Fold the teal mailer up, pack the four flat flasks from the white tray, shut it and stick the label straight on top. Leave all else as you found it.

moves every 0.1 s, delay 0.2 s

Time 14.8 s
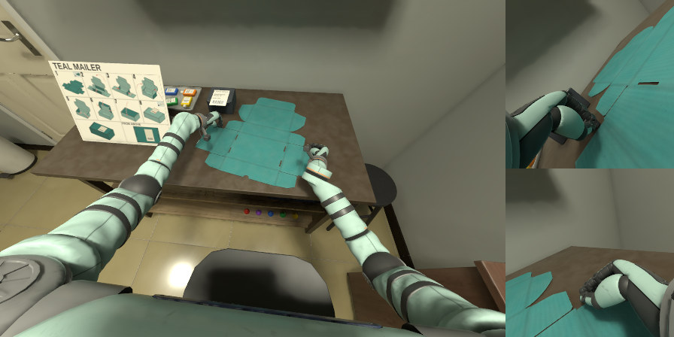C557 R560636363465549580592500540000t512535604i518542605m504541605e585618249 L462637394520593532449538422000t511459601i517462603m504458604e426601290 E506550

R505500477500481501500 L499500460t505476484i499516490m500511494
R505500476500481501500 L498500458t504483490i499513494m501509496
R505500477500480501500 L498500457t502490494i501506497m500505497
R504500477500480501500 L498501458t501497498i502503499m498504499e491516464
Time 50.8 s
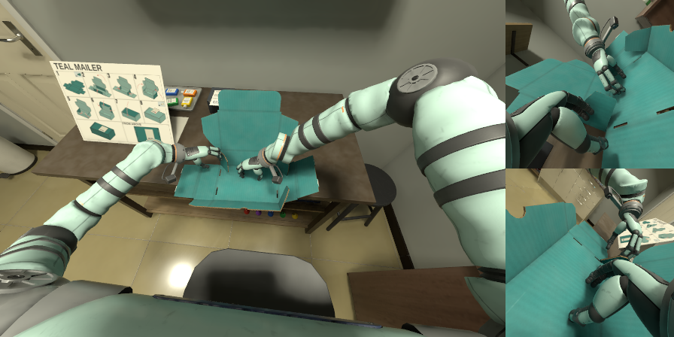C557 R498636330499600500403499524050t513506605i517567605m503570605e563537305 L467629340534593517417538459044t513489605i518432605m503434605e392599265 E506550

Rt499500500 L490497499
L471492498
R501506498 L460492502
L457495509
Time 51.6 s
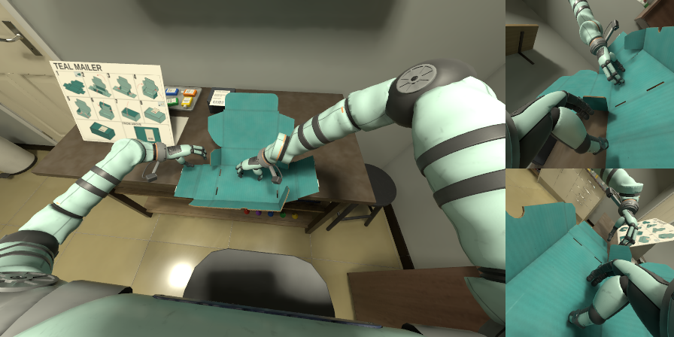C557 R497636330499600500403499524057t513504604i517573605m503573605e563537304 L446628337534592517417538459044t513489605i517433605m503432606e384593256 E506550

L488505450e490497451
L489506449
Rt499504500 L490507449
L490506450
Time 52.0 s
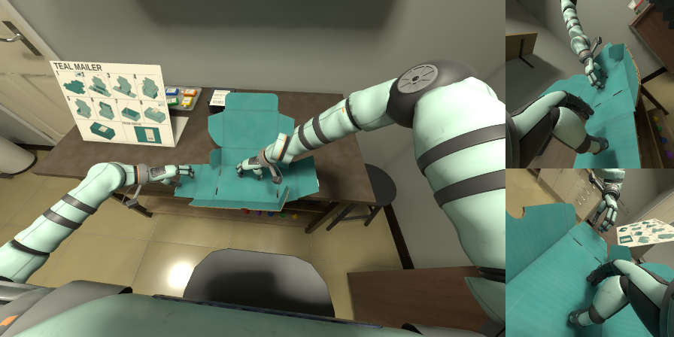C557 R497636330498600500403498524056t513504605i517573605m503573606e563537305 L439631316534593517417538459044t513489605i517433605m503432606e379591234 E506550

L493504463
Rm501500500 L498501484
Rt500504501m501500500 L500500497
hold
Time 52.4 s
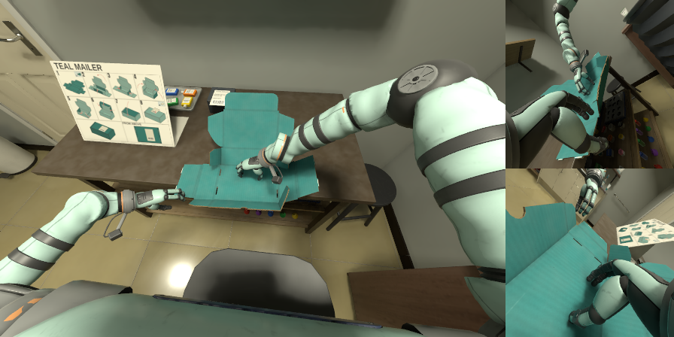C557 R497636330498600501403498524056t512505604i517573605m503573606e564538305 L436632301534593517417538459044t513489605i517433605m503432606e379588220 E506550

Rt500505501 L501499500
hold
hold
Rt499505500 L501499499
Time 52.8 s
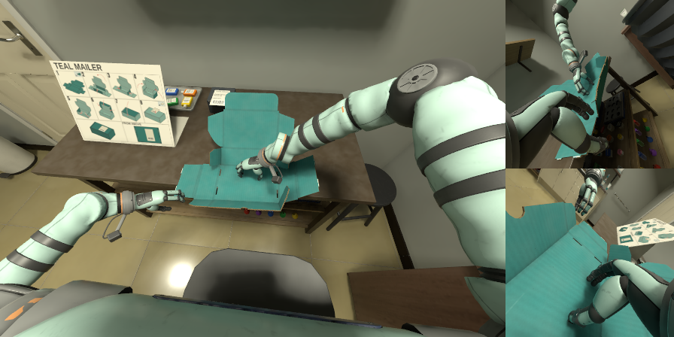C557 R497636330499600500403499524056t513505605i517573605m504573605e563537305 L436633301534593517417538459044t513489605i517433605m503432606e379587219 E506550

hold
Rt499505500
hold
Rt499506500
L501499495
L503499477
L509499465
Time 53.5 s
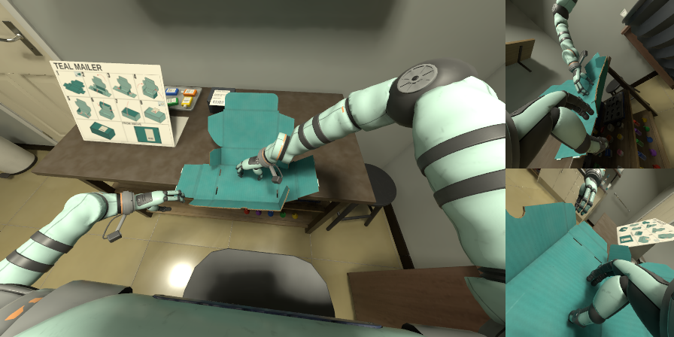C557 R497636330498600500403498524056t513505604i517573605m504573605e563537305 L436633300534593517417538459044t513489605i517433605m503432606e379587218 E506550

L521499478
L529497501
Rt500506501m499500500 L520494522
L509491536
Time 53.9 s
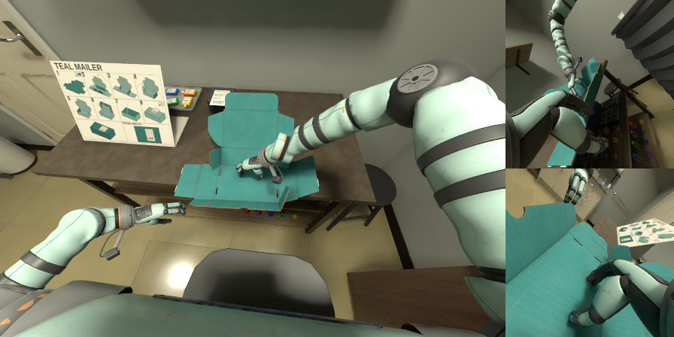C557 R497636330498600501403498524056t512505604i517573605m504574605e563537306 L442633291534593517417538459044t513489605i517433605m503432606e380587213 E506550

L515491538
Rt504509501 L526492534m499492501
Rt505510501 L537498523m500488503e508517537
Rt506512501m501501500 L542501512m500490502e513521528
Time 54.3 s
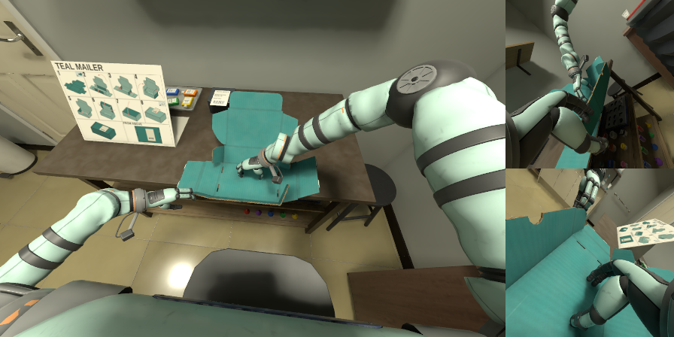C557 R498636331499600501403498524059t508502604i517573605m503572605e564538306 L449627305535592518417539460039t513489605i517433605m503441603e379590230 E506550

Rt506512500 L536503501m500494501e515519516
L528506495m500499500
Rt505511500 L515503496i501497500m500503499
L500499499m500504499
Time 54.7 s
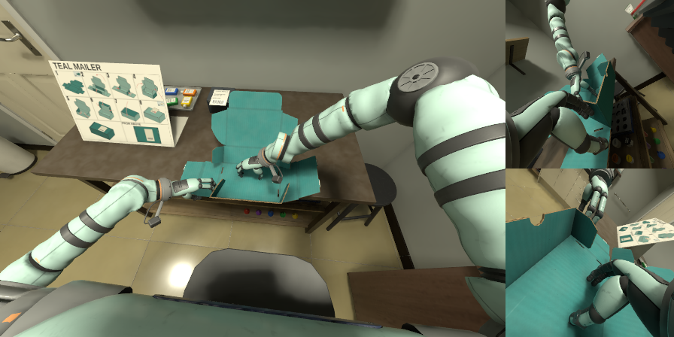C557 R498636330499600500403499524057t511504605i517573605m503573605e563537304 L463629308534593517417538459045t513489605i517435605m503429606e383597236 E506550

Rt505509500 L481494503
L466491505e482477493
Rt505506500 L458493500e483476485
Rt505506501 L456497497501500499500e488482478
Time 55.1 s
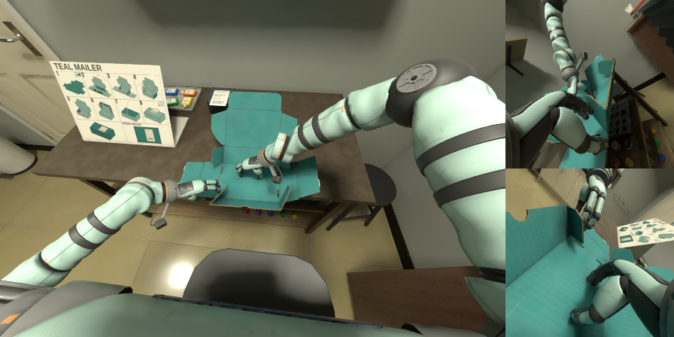C557 R498636330499600501403499524053t512508604i517573605m504573605e563537305 L461628309534593517417538459045t513489605i518432605m503432605e381594236 E506550

Rt505505501 L458501501503501493500i500501500e499497477
L461504508505502488500e510512483
L465504514507501486500
Rt505504500 L470504517508501484500
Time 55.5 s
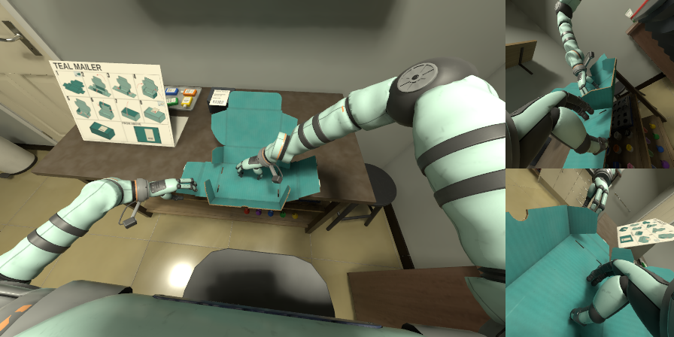C557 R498636330499600501403499524053t512508604i517573605m504573605e563537305 L444627309539590518418543461045t513489605i518432605m503432605e378590228 E506550

L472505518508501484500
L475504516507501486500e516521516
Rt505503501 L486501509504501491500
hold
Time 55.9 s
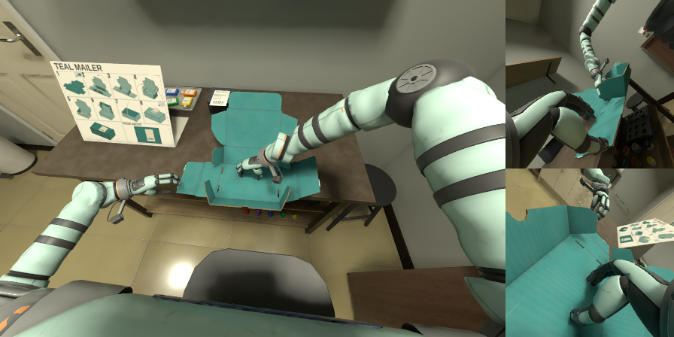C557 R498636330499600501403499524053t512507604i517573605m504573605e563537305 L429629317561574528432567470044t513489605i518433605m503432605e387601230 E506550

Rt505503501
hold
L503503500
Rt505502500 L511516502500501501500
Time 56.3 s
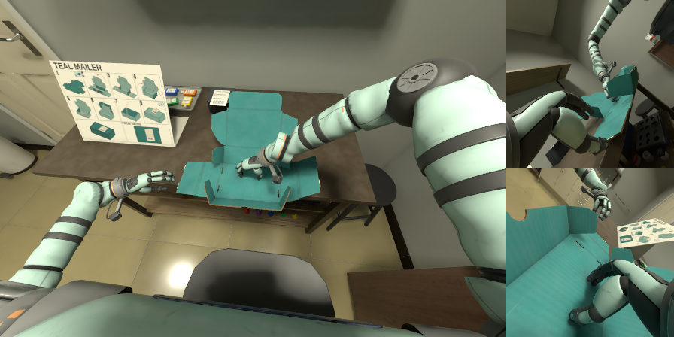C557 R498636330499600501403499524054t513507605i517573605m504573605e563537305 L427629318565570529436571472044t513489605i518433605m503432605e388602231 E506550

L520525504
Rt505501500 L528513505
L531494505
Rt505501501 L524477506
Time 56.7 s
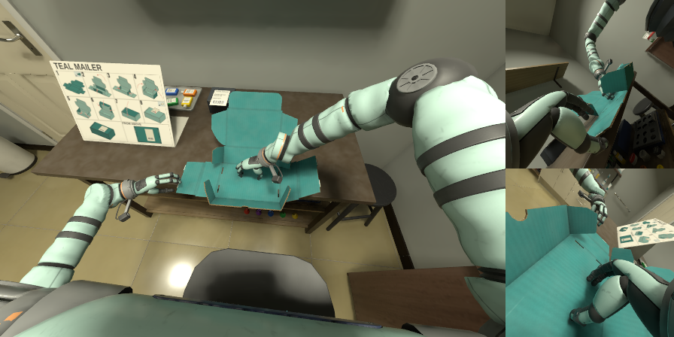C557 R498636330499600501403499524054t513507604i517573605m504573605e563537305 L431636319565570528435571472044t513489605i518433605m503432605e392606233 E506550

L517465509500501500500
L519461511t500499500
L525461511500500500500
Rt506500500 L532464509
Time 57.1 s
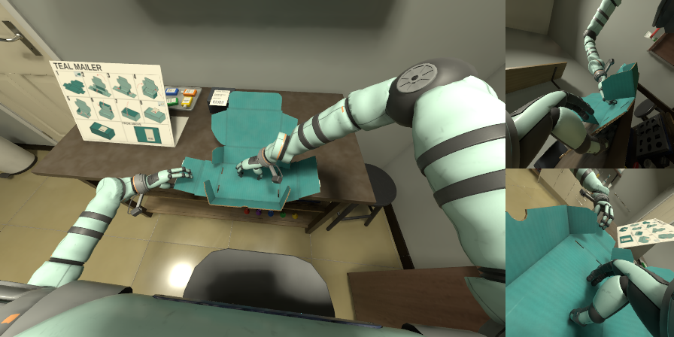C557 R498636330499600501403499524054t513507605i517573605m504573605e563537305 L442628322565571528435571473045t513490605i518433605m503432605e392606235 E506550

L538469506
L542476502t500498500e500498517
L545483499t500497500
L547493497
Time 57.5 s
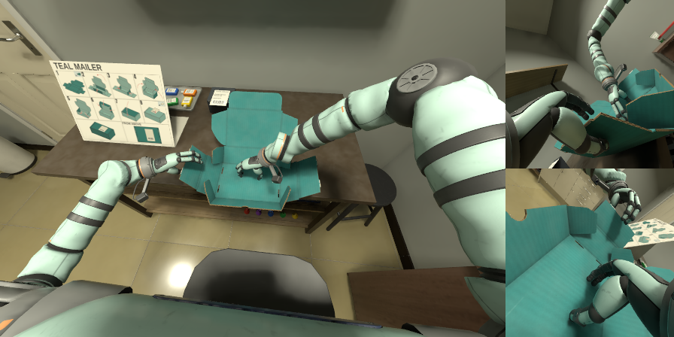C557 R498636330499600501403499524054t513506604i517573605m504573605e563537305 L457612327565571528434570472046t513490605i518433605m503432605e390603244 E506550

L543499496
Rt506499501 L526500497
Lt501498500
Rt505499501
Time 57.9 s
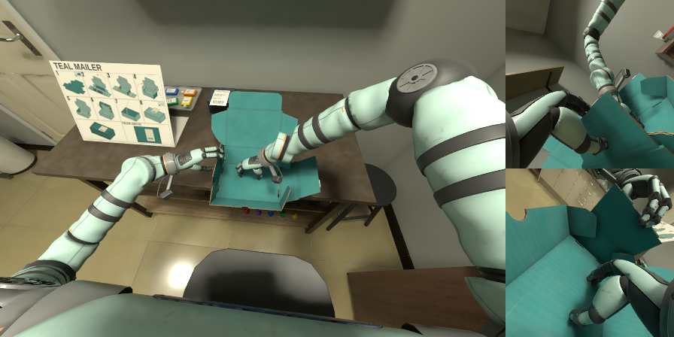C557 R498636330499600501403499524054t513506604i517573605m504573605e563537305 L474609326565571528435570472044t512489605i518433605m503432605e393605249 E506550

R501506496
Li500499500m500499500
L490496500t502505500i500493500m500494500
Rt506499500 L471491500t502512500i500488500m500488500
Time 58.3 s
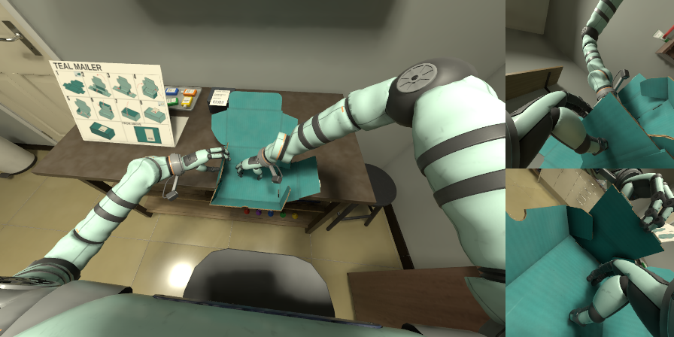C557 R497636330499600501403499524055t513506605i517573605m504573605e563537304 L476610325565571528435571473044t512489605i518433605m503432605e393606249 E506550

L457490499t502519499i500484500m500484500
Rt505498500 L452491498t502522496i500485499m500484500
L452495497t500514497
Rt506498501 L451499496t499504499
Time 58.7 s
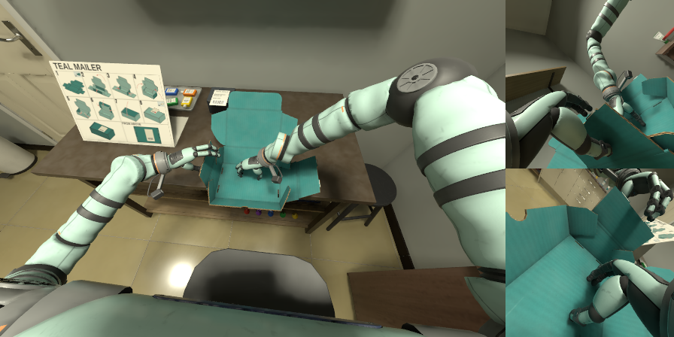C557 R497636330499600501403499524055t513506604i517573605m504573605e563537304 L462606325565571528435571472074t514504604i518417605m503418605e387601243 E506550

R504492497 L453507494499499500500t499498501
R508472498 L456517493497499500500
R513456502500502501500t499500500 L466518491494497500500
R519454503499503498500t496501499 L480512490489494499500
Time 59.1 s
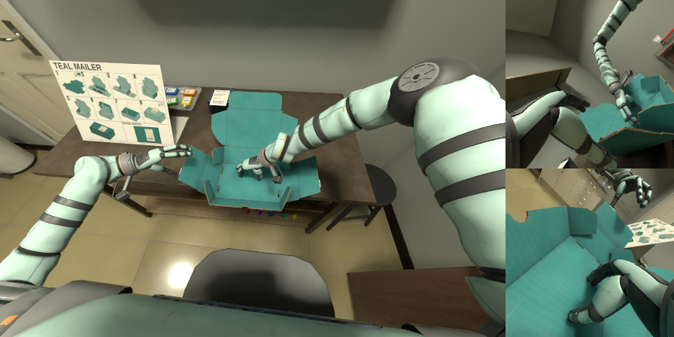C557 R498633329498600500403498524056t517504605i517573605m504573605e566532303 L440608323565571527435571471081t513512603i518411604m503410605e384598235 E506550

R528465505498505495500t495501499 L489506491485492499500
R538481508496509491500 L494504493484491499500
R544492511495511488500 L497503494485491499500
R545497512495512487500e485482493 L497503494485492499500
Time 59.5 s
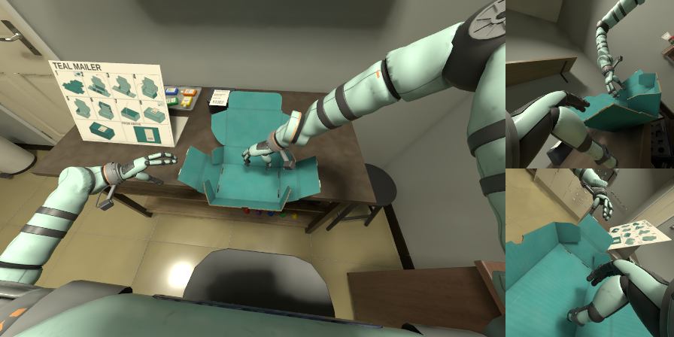C557 R506617331501600500404501528056t514505605i517573605m504573605e567518300 L432613320564573522439566456081t513511603i518411604m503410605e382595230 E506550

R540503510495511488500e488492497 L496502494485492498500
R533511508496508490500e495504502 L496502494485491498500
R521521504498505494500e501516507 L497502493485492499500
R509529501e500524510 L497502493484492499500
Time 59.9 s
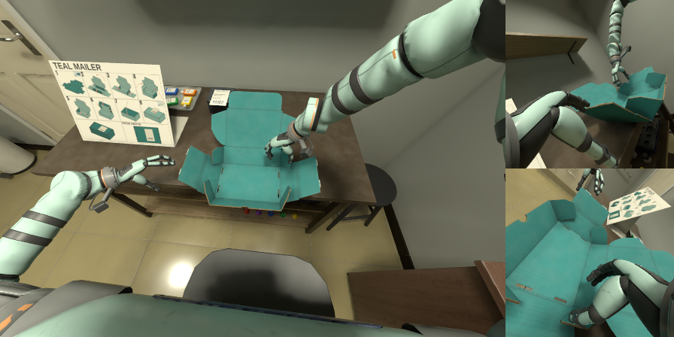C557 R527617337519598489413522544056t513505604i517573605m504573605e563511297 L430616317564576511450553431081t513511603i518411604m503410605e377587226 E506550

R503522500e498520508 L497502494485491499500
R501509499e499509503 L497503494485492498500
Re500505502 L497502494489494499500
hold
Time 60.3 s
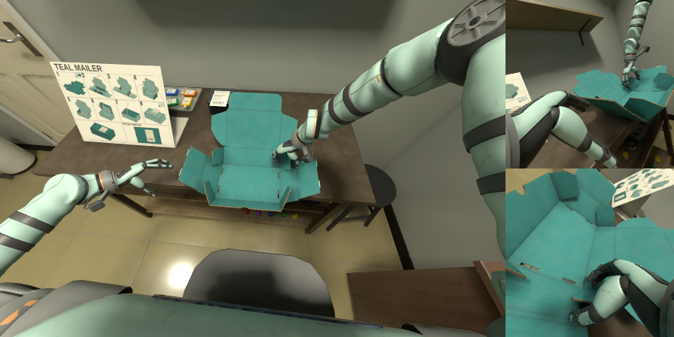C557 R531627338522597487415526547056t513505604i517573605m504573605e563519300 L428618315565576503459537417081t513511603i518411604m503410605e373580226 E506550

L501498498499500500500
hold
hold
hold
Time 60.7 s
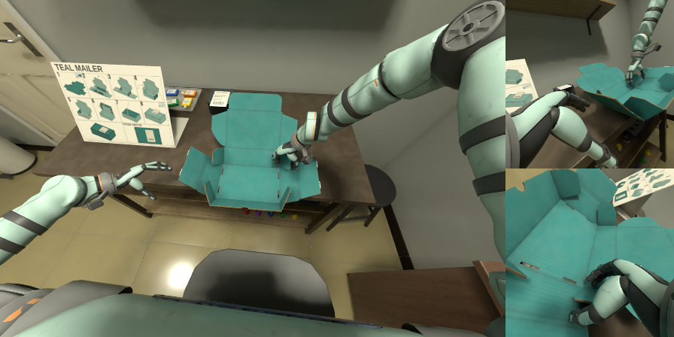C557 R531628338522597488415526546056t513505604i517573605m504573605e564519301 L427618313566575498464529411081t513511603i518411604m503410605e372575226 E506550

hold
R502499498 L500498499
hold
hold
Rt500501500i500499500m500502500
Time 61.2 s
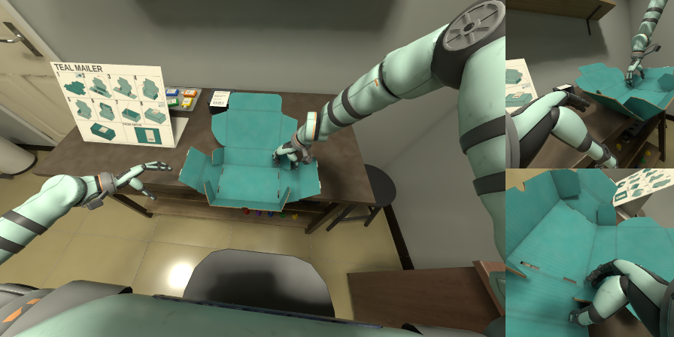C557 R531628338522597488415526547056t513505604i517573605m504573605e564519300 L427618313566575498464529411081t513511603i518411604m503410605e372575226 E506550

Rt502514500i500486500m500515500
Rt502520501i502491502
Rt503528497i501481497m500512500
Rt503527495i500482496
Rt503524493i499482495m500502500
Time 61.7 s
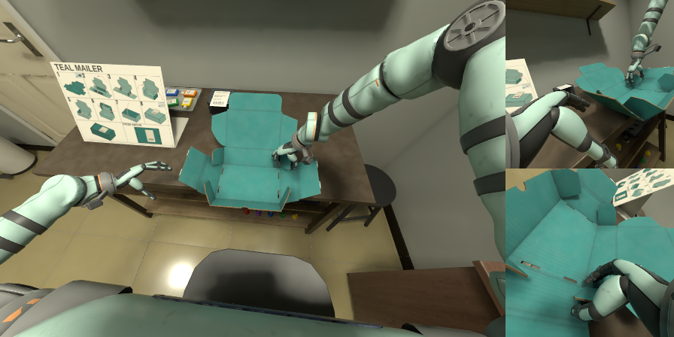C557 R531628338522597488415526546046t514516605i518564606m504585605e564519300 L427618313566575498464529411081t513511603i518411604m503410605e372575226 E506550

Rt503520492i499483492
Rt504526486
R501499499t503526485
Rt502526485
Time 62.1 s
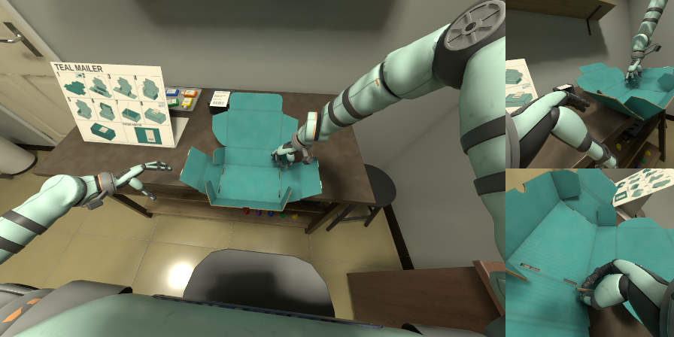C557 R531628338522597488415525546020t516538602i519551604m504590605e564519301 L427618314566575498464529411081t513511603i518411604m503410605e372576226 E506550

Rt502526484
Rt501526484
hold
hold
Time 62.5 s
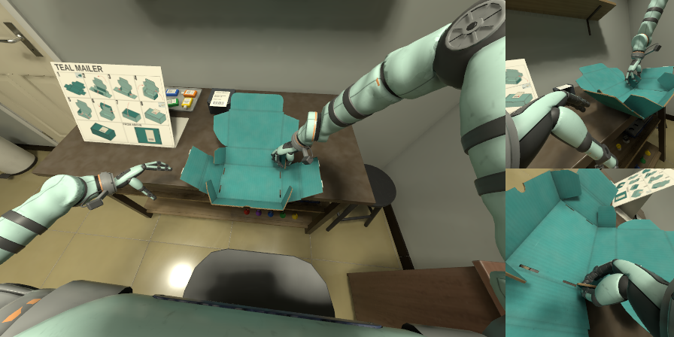C557 R531628338522597488415525547015t516544601i522553604m504590605e564519301 L427618314566575498464529411081t513511603i518411604m503410605e372576227 E506550

R498501495500500499500 L500508499
R493502489 L500523498e505516500
R490504487 L500523498e505515501
R489506486 L500509499
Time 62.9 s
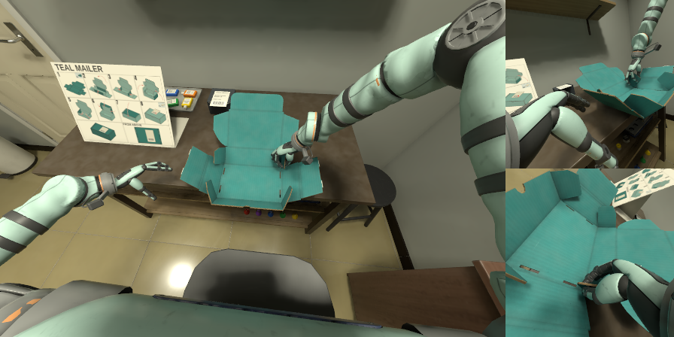C557 R530628336522597488415525547014t515545601i522554604m504590605e563518300 L427622313566575498464529411081t513511603i518411604m503410605e373579226 E506550

R491507487
R494509489
R497510492499500500500
R499510494
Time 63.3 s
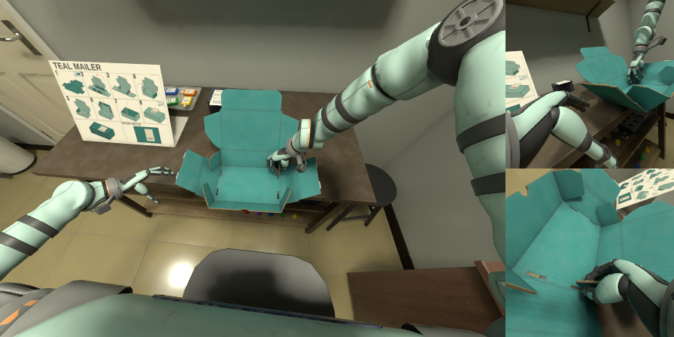C557 R526630331523597488416526547013t513546601i522554604m504590605e561519300 L427626313566575498464529411081t513511603i518411604m503410605e374580226 E506550

R500509496
R501510497t502504495
Rt502502495
R502509497t503501495m502502502
